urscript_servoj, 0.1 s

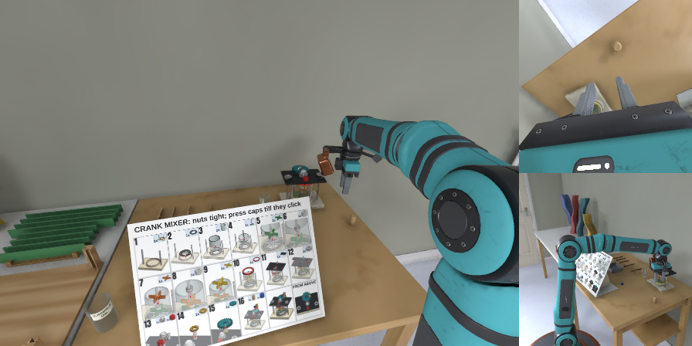R joints 1 4 98 0 78 -88, 693 -8 940, 0 1 -100, -100 5 0, 38. Base. Camera -66 252 1393, 88 6 -47, 7 -100 -1
servoj([0.0151, 0.0629, 1.7080, 0.0070, 1.3657, -1.5347])
rq_move(167)
set_base([0.000, 0.000, 0.0000])

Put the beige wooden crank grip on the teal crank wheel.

servoj([0.0698, 0.0204, 1.8422, -0.0022, 1.2749, -1.2964])
set_base([0.000, 0.000, -0.0002])
